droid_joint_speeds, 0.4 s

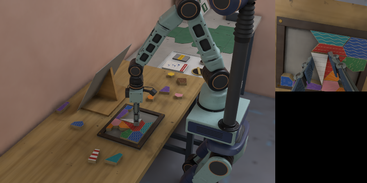R joints -36 19 -11 131 7 30 -4, 348 158 47, 0 0 -100, -42 91 0, 42. Torso joints 368. Base. Camera -299 1390 1086, 39 -75 -54, -89 -46 -1

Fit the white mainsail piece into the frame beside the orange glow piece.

[-0.01, 0.00, 0.00, 0.00, 0.00, 0.00, 0.01, 0.74, 0.000, 0.000, 0.000, 0.000]
